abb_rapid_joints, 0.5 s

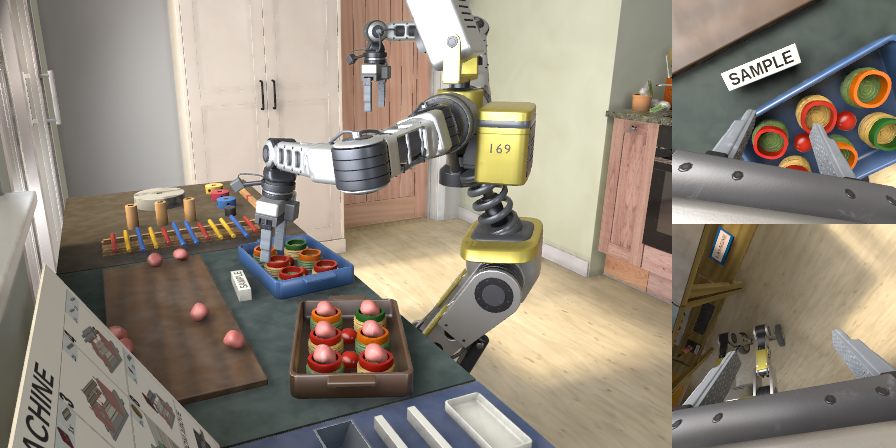R joints -10 128 28 110 -50 90 -147, 349 -307 311, 0 0 -100, 0 -100 0, 110. L joints 72 85 -79 126 -102 79 48, 353 350 81, 15 2 -99, 12 -99 0, 65. Torso joints 350. Base. Camera -219 1364 502, 37 -88 -30, -92 -38 -2
T_ROB_R: MoveAbsJ [-9.7,127.7,28.3,110.3,-50.1,89.9,-146.9], vmax, fine, tool0;
T_ROB_R: g_MoveTo 110.0;
T_ROB_L: MoveAbsJ [71.8,85.4,-79.0,125.9,-101.6,79.4,48.1], vmax, fine, tool0;
T_ROB_L: g_MoveTo 65.4;
Set_torso [349.9];
Set_base [0.0,0.0,0.0];

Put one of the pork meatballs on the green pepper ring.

T_ROB_L: MoveAbsJ [78.7,62.5,-81.4,96.1,-98.7,85.8,44.7], vmax, fine, tool0;
T_ROB_L: g_MoveTo 55.5;
